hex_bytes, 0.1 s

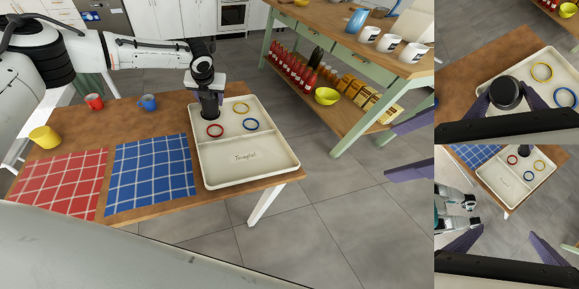R 352 254 188, -24 95 18, 61 0 79, 128. L -27 416 556, 8 88 46, 99 0 -16, 76. Base. Head 14 52. Camera 481, 0 78 62, 100 0 0

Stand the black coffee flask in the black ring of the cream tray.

80080080080080080001080080080080080080050C800800800800800
